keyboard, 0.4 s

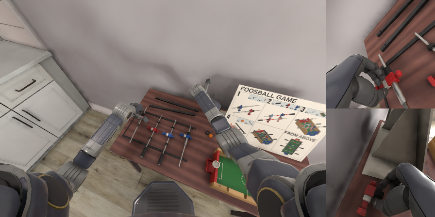R 323 653 486, 17 94 30, 87 1 -50, 6, tips 15 31 124, 16 60 125, 6 44 67, -9 40 60, -20 38 55. L -161 652 432, -16 98 6, -35 0 -94, 8, tips 15 -35 123, 24 -59 125, 6 -57 124, -10 -41 59, -20 -38 54. Base. Head 0 53. Camera 702, 0 80 60, 100 0 0

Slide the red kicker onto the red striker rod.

R> a26 r25 s38 i7 q2 l2 x6 L> r6 x8
